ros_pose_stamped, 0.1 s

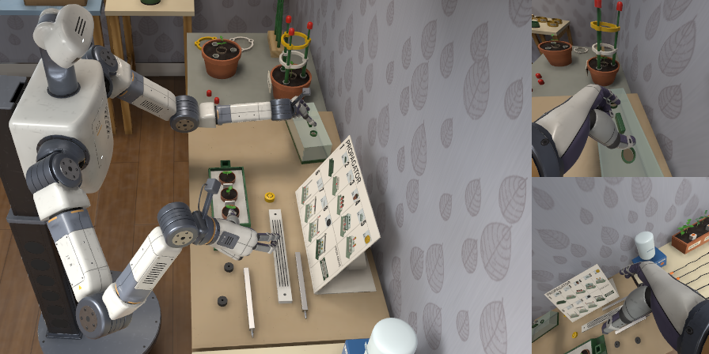R 543 -328 1244, 29 77 -57, 86 -47 -19, 96, tips 15 -12 123, 24 105 124, 6 106 125, -10 40 66, -21 39 60. L 741 502 906, 68 17 -71, 24 -97 0, 48, tips 15 -3 125, 15 -90 126, 6 -43 74, -10 -40 66, -22 -39 60. Camera 522 -1214 2295, 3 71 -71, 100 2 7
right_pose: {position: {x: 0.5432, y: -0.3281, z: 1.2436}, orientation: {x: -0.783, y: -0.413, z: -0.349, w: 0.307}}
right_gripper: {position: 0.0960}
right_thumb: {thumb_x: 0.0151, thumb_y: -0.0123, thumb_z: 0.1230}
right_index: {index_x: 0.0240, index_y: 0.1054, index_z: 0.1244}
right_middle: {middle_x: 0.0061, middle_y: 0.1063, middle_z: 0.1253}
right_ring: {ring_x: -0.0100, ring_y: 0.0398, ring_z: 0.0660}
right_little: {little_x: -0.0210, little_y: 0.0394, little_z: 0.0597}
left_pose: {position: {x: 0.7408, y: 0.5022, z: 0.9055}, orientation: {x: -0.918, y: -0.112, z: -0.379, w: 0.046}}
left_gripper: {position: 0.0483}
left_thumb: {thumb_x: 0.0154, thumb_y: -0.0034, thumb_z: 0.1247}
left_index: {index_x: 0.0151, index_y: -0.0902, index_z: 0.1257}
left_middle: {middle_x: 0.0064, middle_y: -0.0431, middle_z: 0.0744}
left_ring: {ring_x: -0.0102, ring_y: -0.0399, ring_z: 0.0658}
left_little: {little_x: -0.0216, little_y: -0.0388, little_z: 0.0598}

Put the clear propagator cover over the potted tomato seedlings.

right_pose: {position: {x: 0.5432, y: -0.3282, z: 1.2436}, orientation: {x: -0.783, y: -0.413, z: -0.349, w: 0.307}}
right_thumb: {thumb_x: 0.0149, thumb_y: -0.0120, thumb_z: 0.1231}
right_index: {index_x: 0.0236, index_y: 0.1055, index_z: 0.1243}
right_middle: {middle_x: 0.0055, middle_y: 0.1063, middle_z: 0.1253}
right_ring: {ring_x: -0.0101, ring_y: 0.0397, ring_z: 0.0658}
right_little: {little_x: -0.0206, little_y: 0.0395, little_z: 0.0598}
left_pose: {position: {x: 0.7406, y: 0.5029, z: 0.9006}, orientation: {x: -0.918, y: -0.111, z: -0.379, w: 0.046}}
left_gripper: {position: 0.0454}
left_thumb: {thumb_x: 0.0155, thumb_y: -0.0084, thumb_z: 0.1247}
left_index: {index_x: 0.0151, index_y: -0.0852, index_z: 0.1257}
left_middle: {middle_x: 0.0064, middle_y: -0.0431, middle_z: 0.0745}
left_ring: {ring_x: -0.0103, ring_y: -0.0401, ring_z: 0.0655}
left_little: {little_x: -0.0213, little_y: -0.0388, little_z: 0.0600}
